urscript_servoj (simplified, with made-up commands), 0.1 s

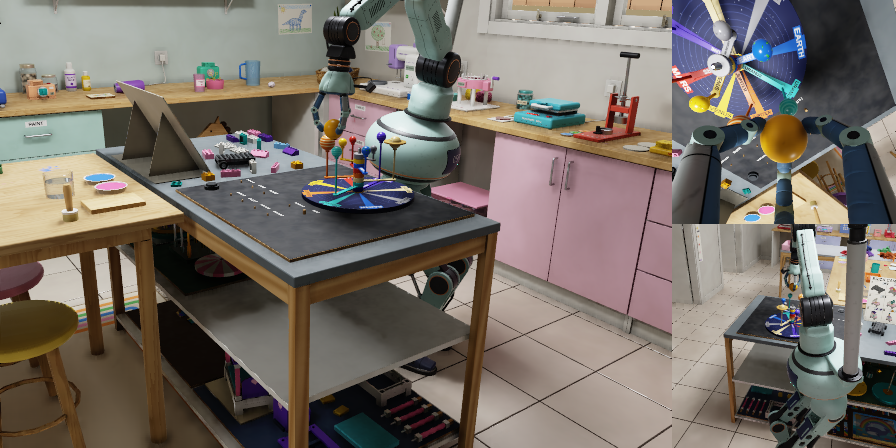R joints 101 40 81 11 55 -8, -123 -600 988, -2 -10 -99, -13 -99 10, 45, tips 0 -31 146, 26 15 146, -26 16 146. Torso joints 260. Base. Camera 638 -2156 1331, -41 85 -34, 90 44 2
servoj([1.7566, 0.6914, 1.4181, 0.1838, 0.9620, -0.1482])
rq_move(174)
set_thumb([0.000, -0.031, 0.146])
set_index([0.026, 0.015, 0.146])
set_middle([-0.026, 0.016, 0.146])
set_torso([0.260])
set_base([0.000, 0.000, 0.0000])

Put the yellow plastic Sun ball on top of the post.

servoj([1.7495, 0.5682, 1.6282, 0.1943, 0.8848, -0.1607])
rq_move(201)
set_thumb([0.000, -0.004, 0.134])
set_index([-0.006, -0.003, 0.127])
set_middle([0.006, -0.003, 0.127])
